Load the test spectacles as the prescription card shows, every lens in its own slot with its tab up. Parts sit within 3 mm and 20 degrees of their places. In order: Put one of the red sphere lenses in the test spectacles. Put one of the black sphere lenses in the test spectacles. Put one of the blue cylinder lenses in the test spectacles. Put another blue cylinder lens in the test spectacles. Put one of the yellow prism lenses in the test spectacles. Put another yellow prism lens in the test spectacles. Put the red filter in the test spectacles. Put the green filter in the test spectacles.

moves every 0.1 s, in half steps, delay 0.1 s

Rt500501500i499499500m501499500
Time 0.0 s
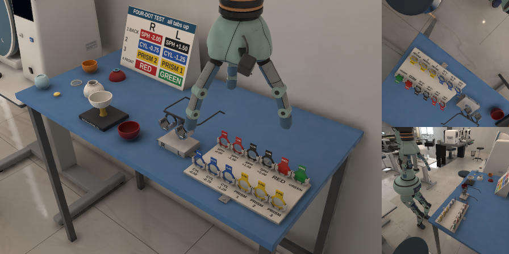C535 R515578380501600500413501550142t500418647i571541647m429541647e433519352

Ri496498501m504498501
Rt500520506i482490506m506496502
Rt500526507i482490505m507496501
Rt500526506i482490504m506497501
Rt500522502i482490502m506497500
Rt500515500i482490500m506497500
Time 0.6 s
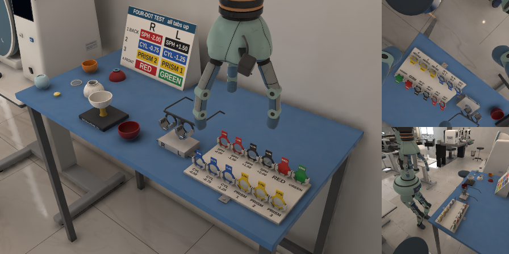C535 R515578380501600500413501550107t500446654i551529652m438536648e433519352

Rt500511499i482489499m506497500
Rt500509498i486492498m506496499
Rt500510497i489493497m506496499
Rt500511496i492495497m506496499
Rt500511495i494496497m506497499
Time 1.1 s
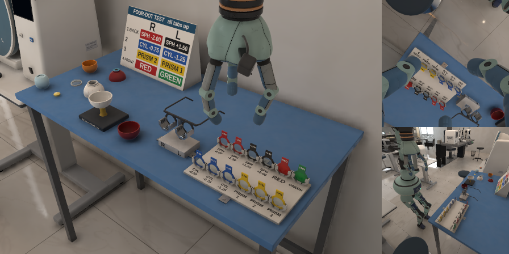C535 R515578380501600500413501550069t500465651i528516650m448530648e433519352

Rt500508496i495497497
hold
Rt500502499m501499500 B505500500
B517499500
B533499500
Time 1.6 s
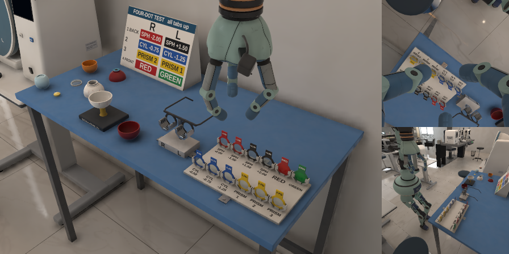C535 R516578381501600500413501550054t500475647i522512647m452528647e435519354

B546498500
B552498500
B549498500
B539498500
B524499500
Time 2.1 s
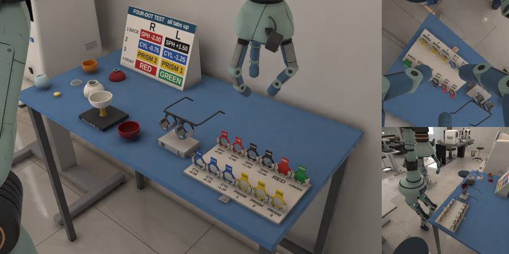C535 R530578403501600500413501550054t500475647i522512647m452527647e448518375

hold
hold
hold
hold
hold
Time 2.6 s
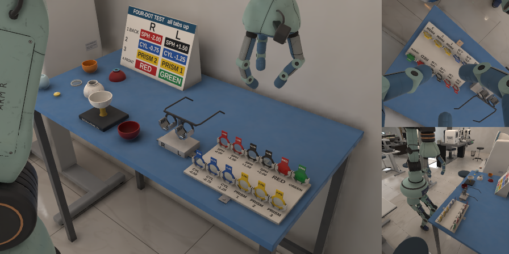C535 R531578405501600500413501550054t500475647i522512647m452527647e449519377

hold
hold
R497504514
R495512535
R494530555501506502500
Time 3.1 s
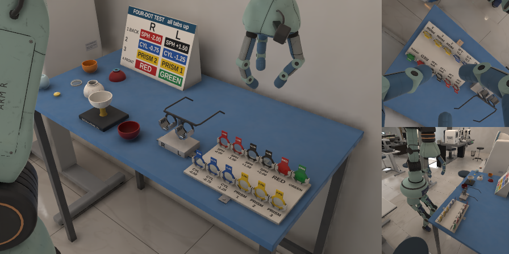C535 R531579408501600500413501550054t500475647i522512647m452527647e450519378

R492548567502514504500
R491562574502520506500
R491570580502524506500
R489576581503528507500
R489578581506532508500
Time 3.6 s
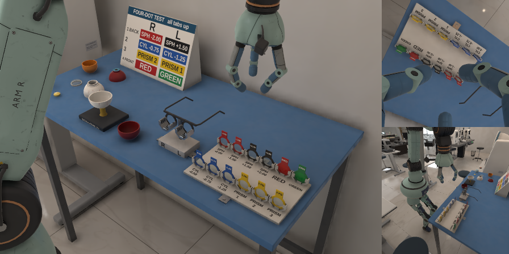C535 R528594427496600501423496564054t500475647i522512647m452527647e456523386

R490576578506534508500
R490576576504534509500
R492578576504532509500
R492580576505532507500
R491580574505530507500
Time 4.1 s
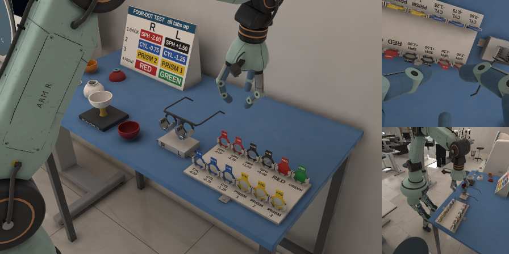C535 R525615449489599507447488584054t500475647i522512647m452527647e465532397

R490582572505526507500
R493584569504522505500
R494584566503516503500
R492578558501508502500
R494570546
